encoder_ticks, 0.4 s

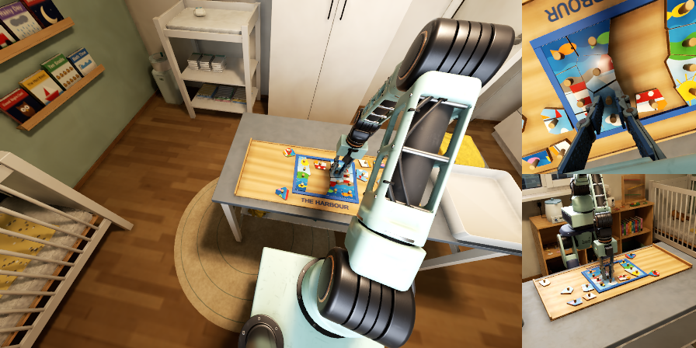R joints 10 48 0 99 1 33 -7, 530 -93 37, 0 0 -100, 6 100 0, 24. Torso joints 363. Base. Camera -11 149 727, 54 11 -83, 20 -98 0
2163,2594,2042,3177,2056,2421,1964,24,363,0,0,2048

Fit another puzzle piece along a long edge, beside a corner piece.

2164,2574,2042,3181,2056,2437,1965,24,363,0,0,2048
